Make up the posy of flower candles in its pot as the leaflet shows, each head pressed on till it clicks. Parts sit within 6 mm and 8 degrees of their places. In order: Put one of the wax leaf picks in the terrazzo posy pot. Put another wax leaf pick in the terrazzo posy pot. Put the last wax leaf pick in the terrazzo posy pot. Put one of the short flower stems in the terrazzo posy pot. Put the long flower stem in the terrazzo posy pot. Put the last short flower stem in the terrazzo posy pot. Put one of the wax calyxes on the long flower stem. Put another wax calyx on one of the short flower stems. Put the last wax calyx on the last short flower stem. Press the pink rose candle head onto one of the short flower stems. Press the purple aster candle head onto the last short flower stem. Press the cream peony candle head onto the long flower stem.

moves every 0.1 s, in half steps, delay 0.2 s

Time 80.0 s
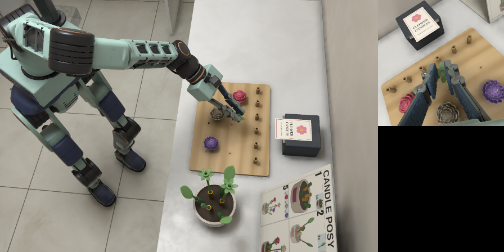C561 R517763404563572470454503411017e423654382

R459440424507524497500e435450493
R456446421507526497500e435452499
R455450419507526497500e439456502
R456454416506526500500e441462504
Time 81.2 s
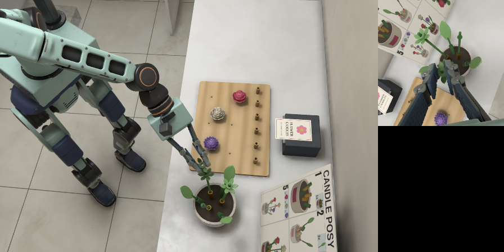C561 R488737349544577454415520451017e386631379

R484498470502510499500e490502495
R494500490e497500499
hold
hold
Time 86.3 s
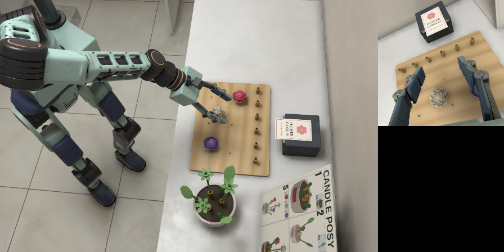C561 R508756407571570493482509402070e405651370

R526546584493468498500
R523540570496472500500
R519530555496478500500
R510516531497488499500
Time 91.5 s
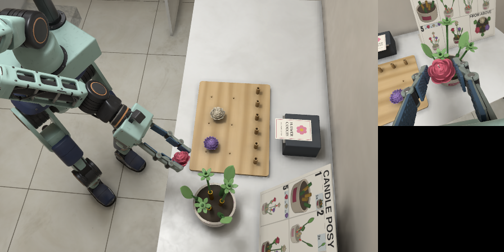C561 R475739357575554463468480407049e361640368

hold
R513498495
R526498490
R536498488
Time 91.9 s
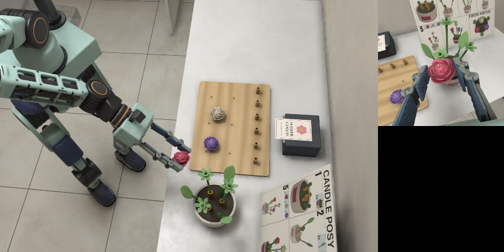C561 R476739357575554462467480408049e361640368

R539498489
R541498488
R540496487
R536496488
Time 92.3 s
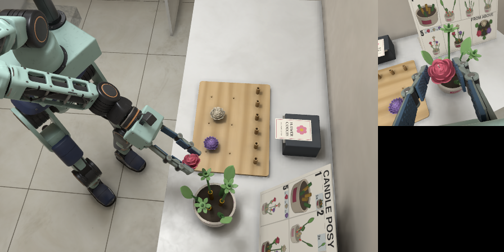C561 R483739354575555462467481408049e367641367

R529498491499500498500
R517502493
R507506495
R501510497
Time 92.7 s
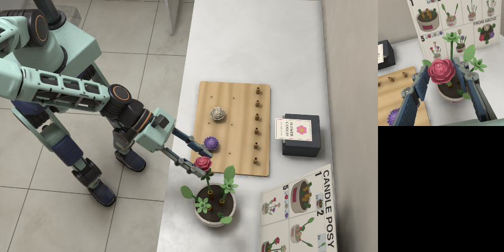C561 R491738352575554462467480408049e373642367

R501512497
R501512497
R501514497
R501514497
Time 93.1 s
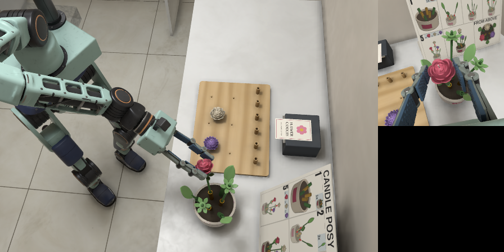C561 R491741351575554462467480408049e374644365

R501512497
R501508497
hold
hold
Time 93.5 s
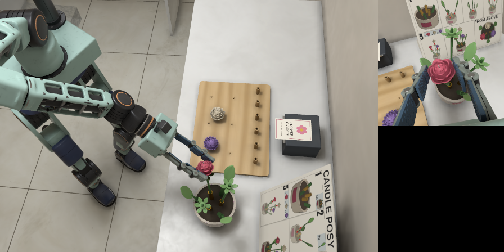C561 R491743351575554462467480408049e374647363

hold
R500514496
R502522493
R501528491
R501534491
hold
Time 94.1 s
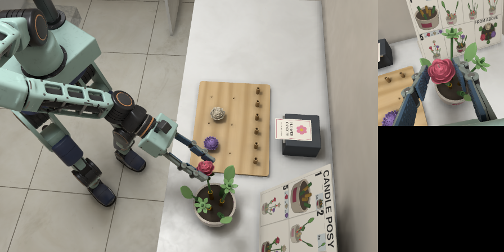C561 R492743351576553462467480408049e374648362

R498530490
R497518493
R497504497
R497494499
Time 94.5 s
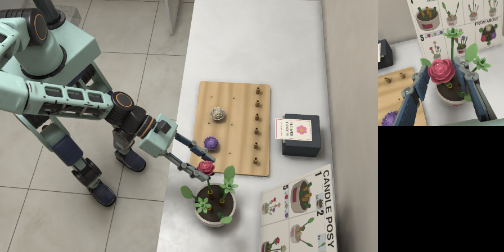C561 R492743351577551462468480408049e374650361

R499484503
R498478505
R498480505
hold
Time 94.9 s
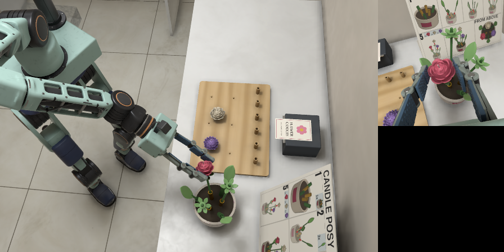C561 R491742351575554462467481407049e374646364

hold
hold
R501508497
R500516496
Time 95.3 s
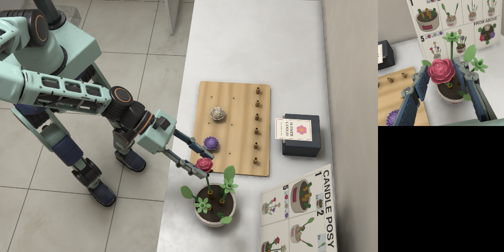C561 R491739351575554462467481408049e373643366

R502518495
R500516496
hold
R499504498
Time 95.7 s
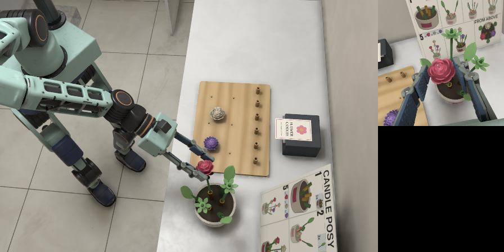C561 R491742351575554462467481408049e374646364

hold
hold
R500502500500500500517
hold
hold
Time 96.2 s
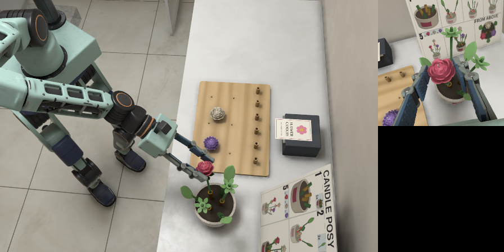C561 R491743351575554462467481407049e374647363

hold
hold
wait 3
R486490508500500500504
R471478514
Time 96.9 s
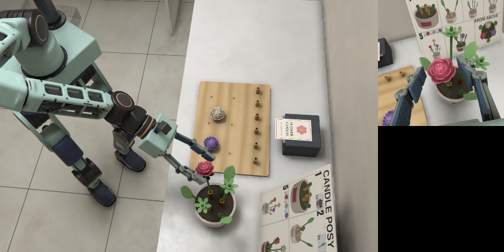C561 R491743351575554462467481407066e374647363

R459470520
R458474529501498502500
R472498550507494506500
R495528569512490508500
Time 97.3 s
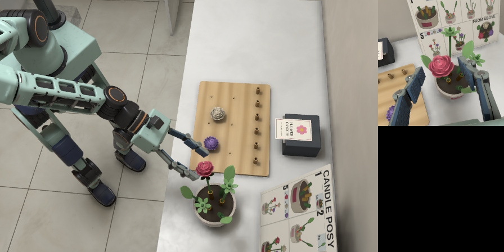C561 R486739353575554462467481407070e369643366

R515554576514488509500
R525572574515488511500
R526576572514490509500
R523580570514492508500
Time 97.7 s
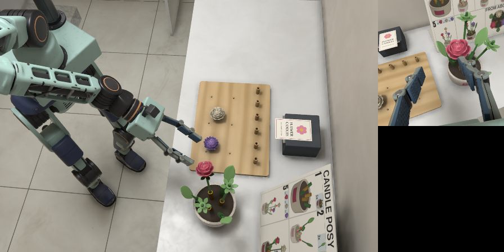C561 R483742364575559469473485405070e370641367

R522578567513492506500
R520574561513494506500e554560479
R515564554510494505500e548552486
R512548541508496503500
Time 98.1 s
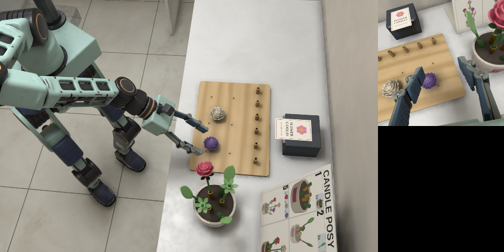C561 R489761382572567482481494402070e383653361

R505526524
hold
hold
R500500500
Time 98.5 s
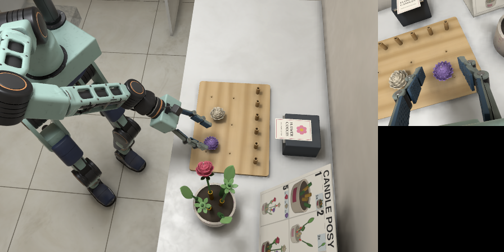C561 R491771391571569488484499401070e391663358

R502504499
R506514498
R510524498
R513534499
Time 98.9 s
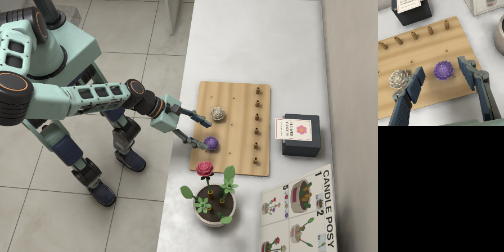C561 R491772391571569488484499401070e391663358

R514538499
R514536497
R512530497
R508524499
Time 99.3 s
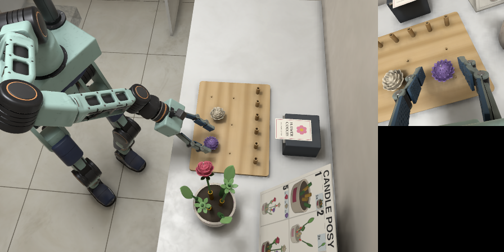C561 R494778391571570488484500401070e394670357

R506518500
R504510499
R500504500
hold
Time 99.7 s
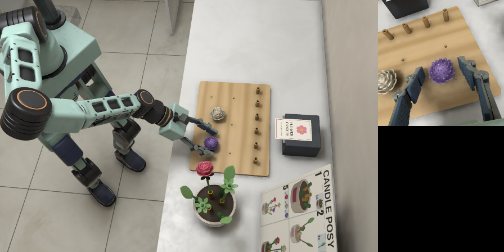C561 R496784390571570488484500401070e397676356

hold
R500500500502498499460
R500500500502498499460
R500500500500500500460
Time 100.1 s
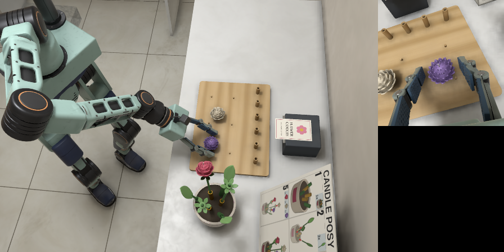C561 R496785390571569488484499401070e397676356

R500500500500500500460
R500500500500500500460
R500500500500500500490
R500496500500500500490
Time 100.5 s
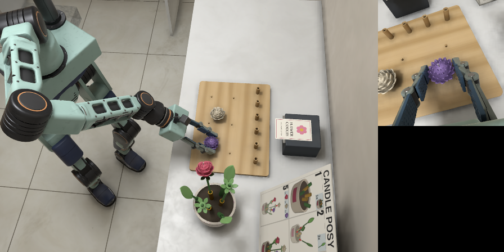C561 R496784390571569489485500401048e396676356

R500482500500500500490
R499464498
R497448497500502500500
R493438492501504502500
